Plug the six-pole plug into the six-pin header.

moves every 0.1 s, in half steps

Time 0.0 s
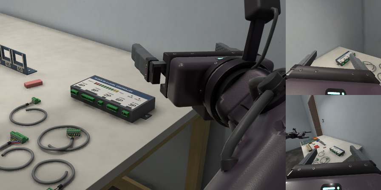C527 R514540362472507596596505528110e480553247 L405546458593507535531536412110e320472416

R499500497500500500460 L499498497
R494506506498500499460
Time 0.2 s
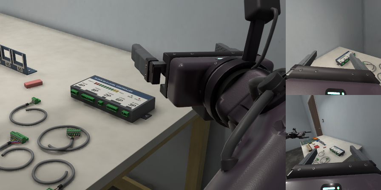C527 R514540363472507596596505528110e480553247 L405546458593507535531536412110e320471416

R485518516494502498460
R471536531486504496500
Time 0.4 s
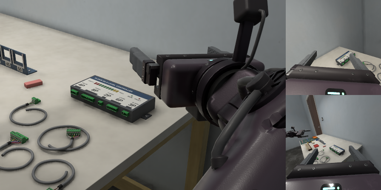C527 R513542364472509596596505527103e480554247 L406546458593507535531536412110e320471416

R458554547479504496460
R452564557477504495460
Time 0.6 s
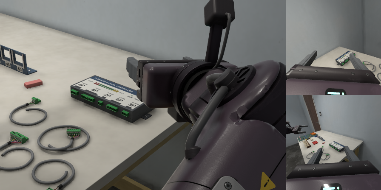C527 R507550372474520595597506525067e480554248 L405546458593507535531536412110e320471416

R449568557475506494470
R450566556475506494500e509518534
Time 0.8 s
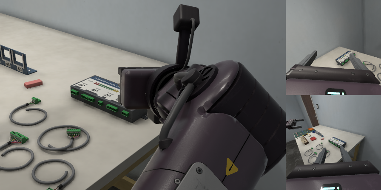C527 R501557378477529593597506522044e481555250 L406546458593507535531536412110e320471416

R450566556475506494500e510522544
R450566556475506494500e511522550
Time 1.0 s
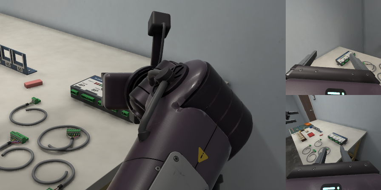C527 R496565385480538590598505520044e482558255 L405546458593507535531536412110e320471416

R450566556474504495500e508526558
R451566554474504495500e504528564
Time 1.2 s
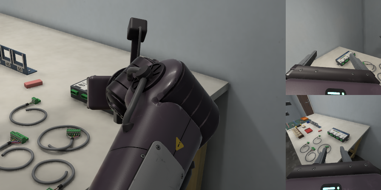C527 R490572391482547586598506518044e483561261 L405546458593507535531536412110e320471416

R451568554474506493500e497526567
R451566554474506493500e492526571
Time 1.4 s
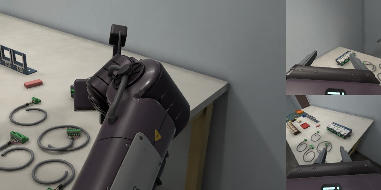C527 R485580398485556582599504515044e483564268 L405546458593507535531536412110e320471416

R451564554475506494500
R451564554475506494500
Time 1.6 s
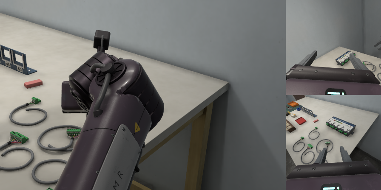C527 R479587404488564576599504513044e481566276 L405546458593507535531535412110e320471416

R451564554475504494500
R451564554477504495500
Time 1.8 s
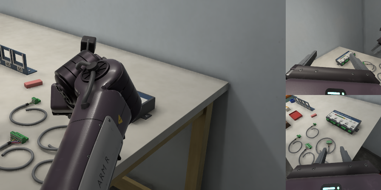C527 R474595411491571570599502511044e480568285 L405546458593507535531536412110e320471416

R452564552477506495500e480508580
R456556546477506495500e478504574 L499498497
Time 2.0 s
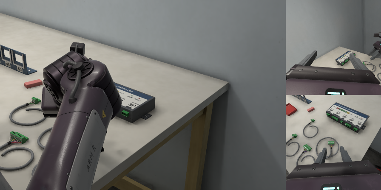C527 R469602417493577563600501509044e478569293 L405546458593507535531536412110e320471416

R463544538482504495500
R474532526488502497500
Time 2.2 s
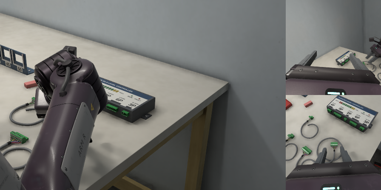C527 R466606420495581559600500508044e477568301 L405546458593507535531536412110e320471416

R483520515492502497500
R491510506496502500500
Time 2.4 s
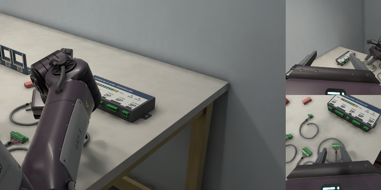C527 R464609423497583556600500507044e476568304 L405546458593507535531535412110e320471416

hold
hold
hold
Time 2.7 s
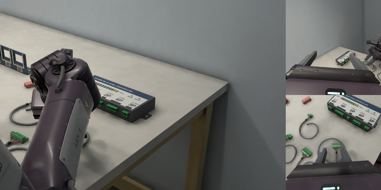C527 R463609423496583556600500506044e476568305 L405546458593507535531536412110e320471416

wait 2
R500498496
hold
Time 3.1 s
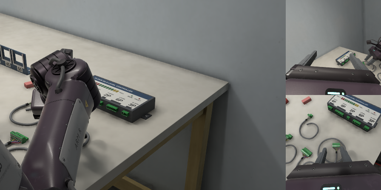C527 R463609423496583556600500507044e476568305 L405546458593507535531536412110e320471416

R499498497
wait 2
R507506504500502500496
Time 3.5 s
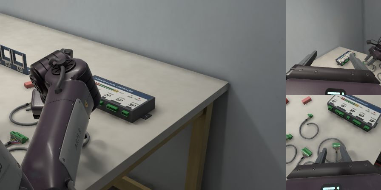C527 R463609422496583556600500506044e476568305 L405546458593507535531536412110e320471416

R513516509500504500500
R511522512502504501500
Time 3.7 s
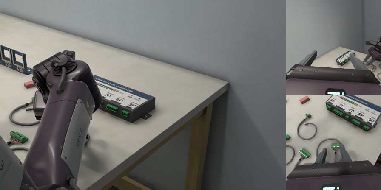C527 R465611424497583555600500505041e477568305 L405546458593507535531536412110e320471416

R507526512503504499500
R503522507501504498500
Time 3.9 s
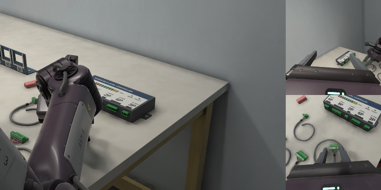C527 R465614425498583556600500504040e478567306 L405546458593507535531536412110e320471416

R501514503500502500500
hold
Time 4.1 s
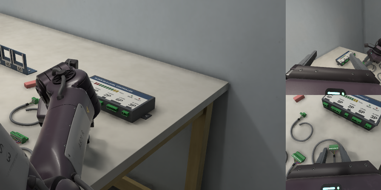C527 R466616426499583556600500503040e478567307 L405546458593507535531536412110e320471416

hold
R501498498500500500460
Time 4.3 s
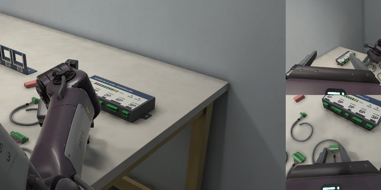C527 R466616426498583556600500503040e478567307 L405546458593507535531536412110e320471416

hold
hold
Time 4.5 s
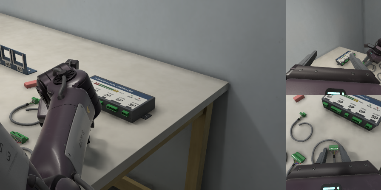C527 R466616426498583556600500503035e478567307 L405546458593507535531536412110e320471416

hold
hold
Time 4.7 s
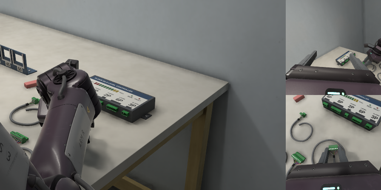C527 R466616426498583556600500503030e478567307 L405546458593507535531536412110e320471416

R499498497
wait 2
R499490497
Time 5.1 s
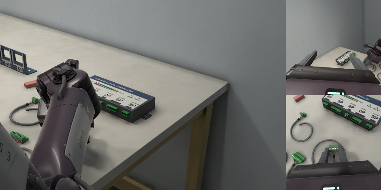C527 R466616426498583556600500503030e478567307 L405546458593507535531536412110e320471416

R501480498500502500500
R504468500500512500500e490502505
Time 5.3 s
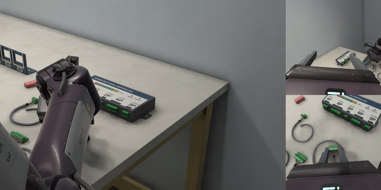C527 R466613426499583556600500501030e478567307 L405546458593507535531536412110e320471416

R508460505500524500500e488502507
R517466514500532500500e497496519
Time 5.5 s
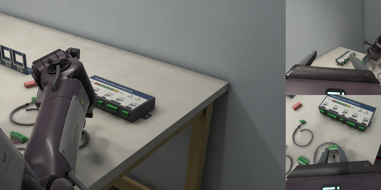C527 R467609427505583556600500490030e476567308 L405546458593507535531536412110e320471416

R525476523501534498500e504490531
R530488531501532498500
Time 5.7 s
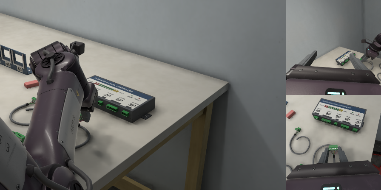C527 R470607431513583555597500477030e476566311 L405546458593507535531536412110e320471416

R532498532500532500500
R533504531500534500500
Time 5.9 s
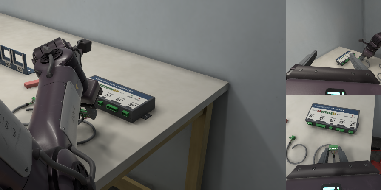C527 R474607435519583552594500465030e477564315 L405546458593507535531536412110e320471416

R531506529500534500500
R529506528501532498500
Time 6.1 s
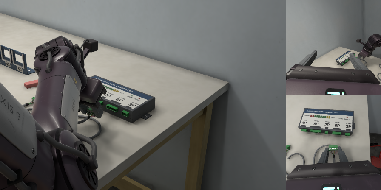C527 R476608437524583550590500456030e477562320 L405546458593507535531536412110e320471416

R529508528501530498500
R525508523502526501500
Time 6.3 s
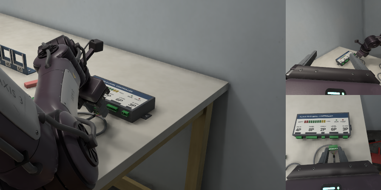C527 R480610442531583546583500444030e477560325 L405546458593507535531536412110e320471416

R519506519502520501500
R512504510
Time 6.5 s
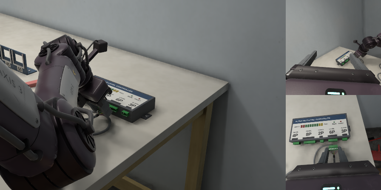C527 R482611444534583544579500439030e476558329 L405546458593507535531536412110e320471416

R507502504
R503502499500500500500
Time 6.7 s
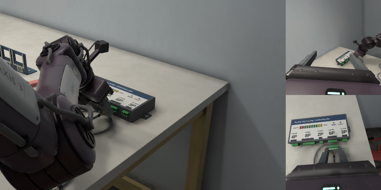C527 R483611444534583544579500439030e476557330 L405546458593507535531536412110e320471416

R501498498
hold
hold
